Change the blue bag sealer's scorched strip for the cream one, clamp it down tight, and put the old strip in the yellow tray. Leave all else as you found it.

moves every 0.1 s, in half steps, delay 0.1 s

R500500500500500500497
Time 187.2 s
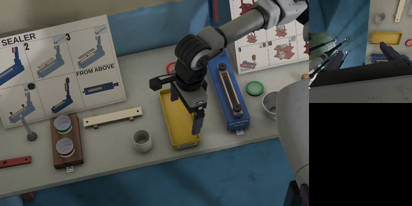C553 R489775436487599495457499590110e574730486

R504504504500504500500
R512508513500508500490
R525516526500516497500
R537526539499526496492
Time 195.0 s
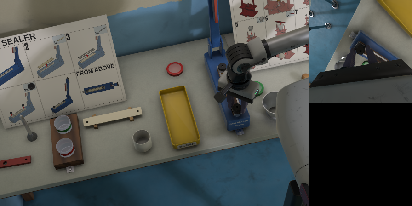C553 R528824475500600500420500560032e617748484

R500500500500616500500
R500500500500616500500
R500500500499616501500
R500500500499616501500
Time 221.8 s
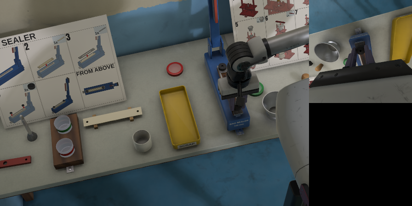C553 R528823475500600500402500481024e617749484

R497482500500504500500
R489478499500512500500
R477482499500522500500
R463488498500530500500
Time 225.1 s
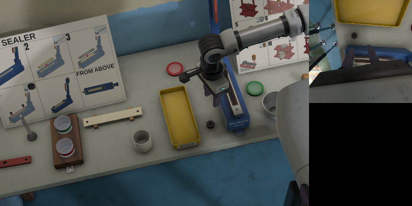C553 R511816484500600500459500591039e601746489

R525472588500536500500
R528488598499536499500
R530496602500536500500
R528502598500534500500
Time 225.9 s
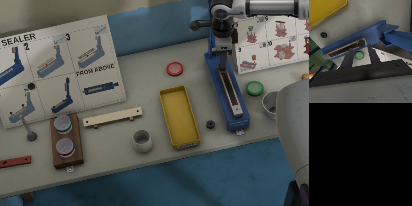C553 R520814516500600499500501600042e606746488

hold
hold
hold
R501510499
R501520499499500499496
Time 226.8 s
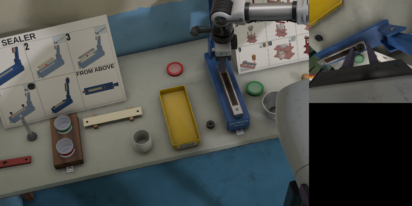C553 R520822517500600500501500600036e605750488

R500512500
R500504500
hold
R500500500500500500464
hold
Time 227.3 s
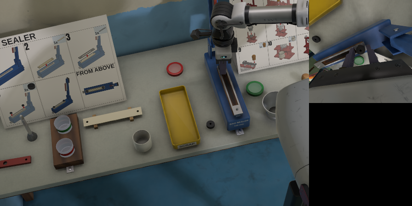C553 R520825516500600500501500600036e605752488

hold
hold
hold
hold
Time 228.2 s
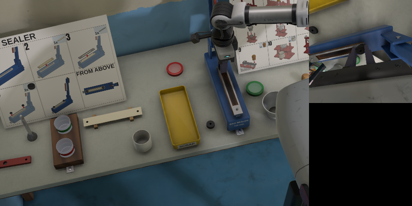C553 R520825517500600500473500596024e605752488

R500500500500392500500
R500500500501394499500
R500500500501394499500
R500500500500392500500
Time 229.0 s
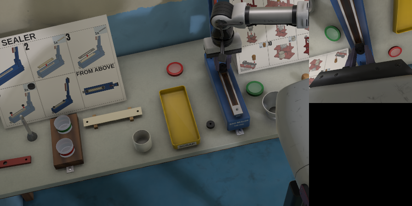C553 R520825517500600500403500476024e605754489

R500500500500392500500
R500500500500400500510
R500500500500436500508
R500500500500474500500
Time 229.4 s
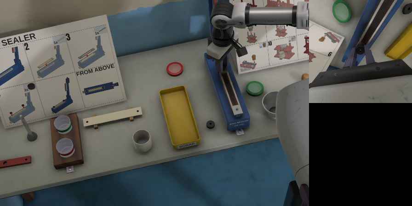C553 R520825517500600499446500416024e606755489

hold
hold
hold
R500500500500508500500
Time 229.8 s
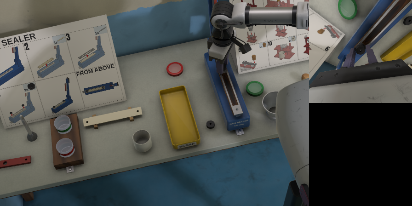C553 R520824517500600499456500410032e606755489

R500500500500546500500
R500500500500588500500
R500500500500612500500e500500500
R500500500500616500500
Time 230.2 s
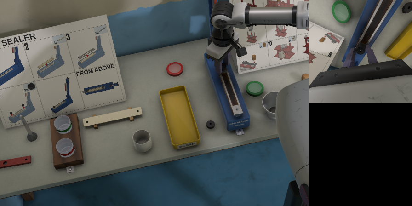C553 R520825517500600500423500436032e605755489

R500500500500616500500
R500500500500616500500
R500498500500616500500
R500500500500616500500
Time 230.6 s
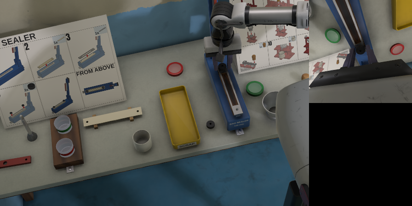C553 R520825517500600500401500514032e605754489

R500500500500616500500
R500500500499616501500
R500500500500616503500e504498499
R500500500500618500500
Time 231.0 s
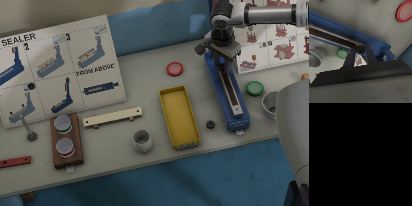C553 R520824516500600500435501576032e605752488

R500500500500616500500
R500500500500616500500
R501500499500616500500
R500500500500608500500
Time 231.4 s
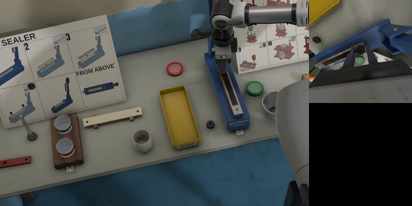C553 R520824517500600500514500599032e605751488

R500500500500570500500
R500500500500528500500
hold
R500500500500500500468
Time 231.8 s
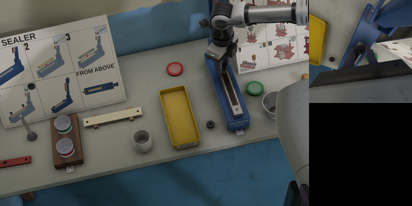C553 R520824516500600500561500579032e605750488

hold
hold
hold
hold
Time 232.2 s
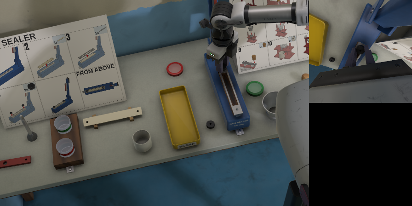C553 R520824517500600500561500579023e605750488

hold
R500500500500492500500
R500500500500454500500
R500500500500412500500
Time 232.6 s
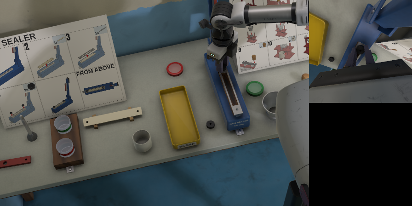C553 R520824517500600500551500586023e605750488

R500500500500388500500
R500500500500384500500
R500500500500384500500
R500500500500384500500
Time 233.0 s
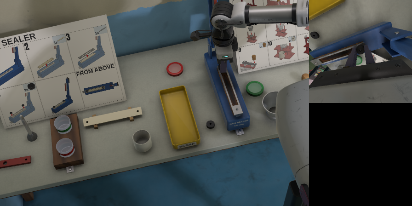C553 R520824517500600500472500596023e605752488

R500500500500384500500
R500500500500384500500
R500500500500384500500
R500500500501384499500
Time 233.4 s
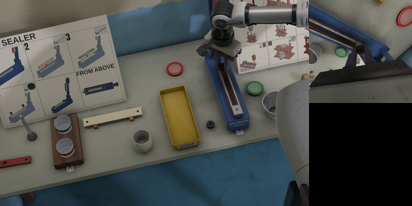C553 R520824517500600499415500553023e605753488

R500500500503384500500
R500500500501382501500
R500500500500382500500
R500500500500384500500
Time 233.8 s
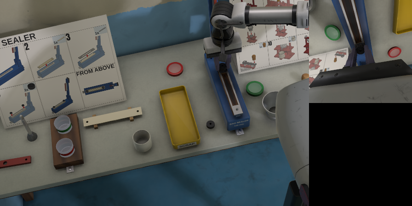C553 R520824517500600500404500473023e605754488

R500500500500384500500
R501500499500392500510
R501500499500430500509
R501500499500472500500
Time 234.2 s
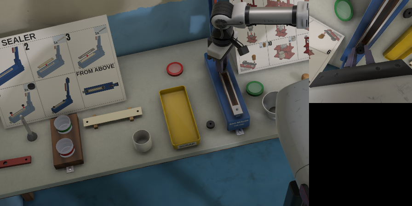C553 R520824517500600500454500411023e606755489

hold
hold
hold
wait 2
R499500501500546500500e500502500
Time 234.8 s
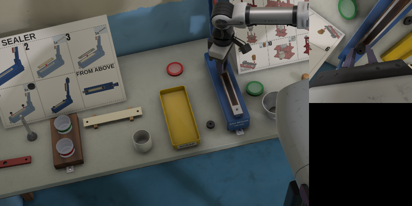C553 R520824516500600500455500410032e606755488

R499500501500592500500
R500500500500614500500
R500500500500616500500
R500500500500618500500
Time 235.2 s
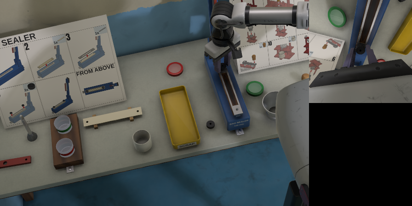C553 R520824517500600500417500444032e606755489

R500500500500616500500
R500500500500616500500e504500499
R500500500499616501500
R500500500499616501500
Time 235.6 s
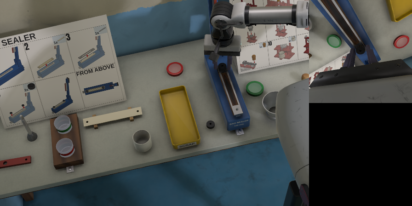C553 R520824517501600500403500524032e605754489

R500500500500616500500
R500500500500616500500
R500500500500616500500
R500500500500616500500
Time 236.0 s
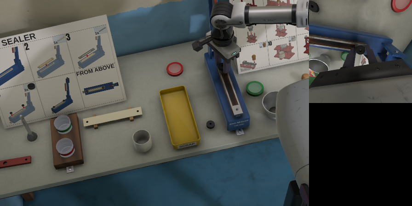C553 R520824516500600500453500588032e605753488

R500500500500616500500
R500500500500616500500
R500500500500610500500
R500500500500570500500
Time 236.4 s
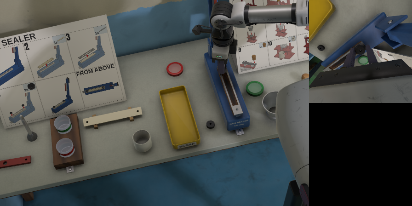C553 R520824517501600500534500594032e605751488

R500500500500528500500
hold
R500500500501500501468
hold
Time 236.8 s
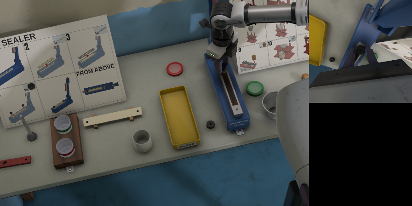C553 R520824517501600500562500579032e604750488

hold
hold
R500500500499492499500
R500500500499454499500
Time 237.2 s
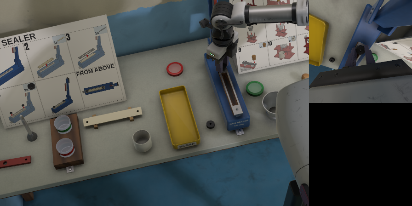C553 R520824517500600500561500579024e605750488

R500500500500412500500
R500500500500388500500
R500500500500384500500
R500500500500384500500
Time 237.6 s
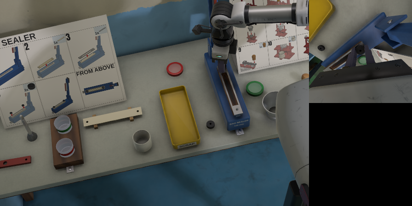C553 R520824517500600500514500599024e605751488

R500500500500384500500
R500500500500384500500
R500500500500384500500
R500500500500384500500
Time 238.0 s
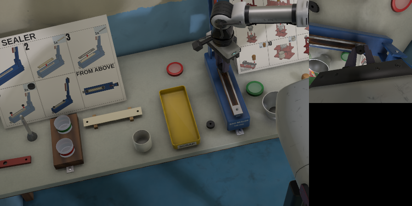C553 R520824517500600500428501570024e605753488

R500500500501384501500
R500500500501382501500
R500500500503382500500
R500500500503384500500
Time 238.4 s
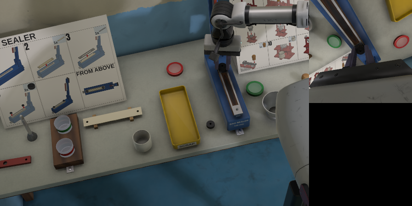C553 R520824516500600500400500493024e605754489

R500500500500384500500e503514500
R500500500500384500500
R500500500500392500510
R500500500500430500508
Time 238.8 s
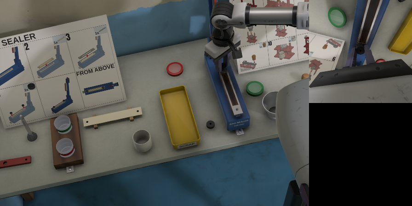C553 R520824517500600500430500429024e606756489

R500500500500472500500
hold
R500500500500508500500
R500500500500546500500
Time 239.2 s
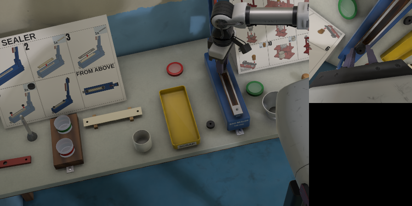C553 R520824517500600500456500410032e606756489

R500500500500588500500
R500500500500612500500
R500500500500616500500
R500500500500616500500
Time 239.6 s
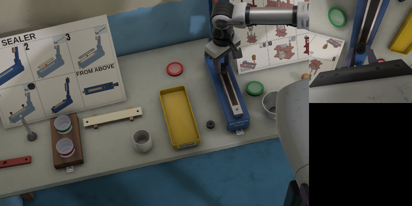C553 R520824517500600500417500445032e606755489

R500500500499616501500
R500500500499616501500
R500500500500616500500
R500500500500616500500
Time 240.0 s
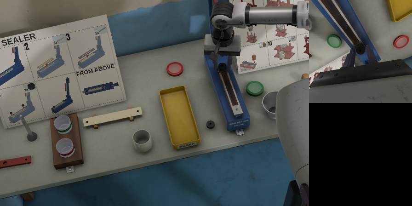C553 R520824517500600500403500524032e606754488

R500500500500616500500
R500500500499616501500
R500500500499616501500
R500500500500618500500
